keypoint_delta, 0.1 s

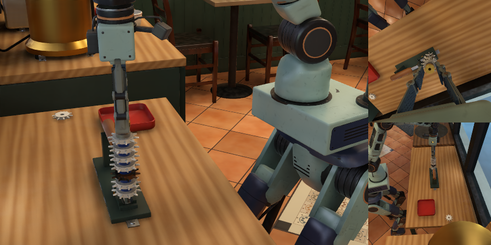R -117 383 853, 0 100 0, 11 0 -99, 38. Base. Camera 592, 0 42 91, 100 0 0

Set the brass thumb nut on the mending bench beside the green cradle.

R500500500507500500494500499 B500500500
